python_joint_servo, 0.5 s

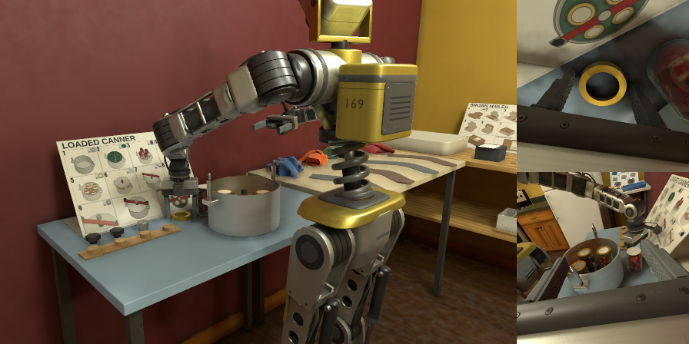R joints 62 52 -74 68 -19 84 -102, 467 -186 274, -18 98 -13, 98 18 0, 100. L joints 61 20 -85 56 70 -71 -2, 526 154 14, 0 0 -100, -65 -76 0, 74. Torso joints 485. Base. Camera -543 821 469, 70 -67 -24, -69 -73 0
right.servo_j([1.079, 0.900, -1.298, 1.180, -0.338, 1.460, -1.785])
right.gripper.move(0.100)
left.servo_j([1.073, 0.351, -1.486, 0.980, 1.222, -1.242, -0.042])
left.gripper.move(0.074)
torso.move(0.485)
base.move(0.000, 0.000, 0.000)

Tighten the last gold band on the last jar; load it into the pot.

left.servo_j([1.072, 0.350, -1.486, 0.980, 1.221, -1.242, -0.041])
left.gripper.move(0.049)
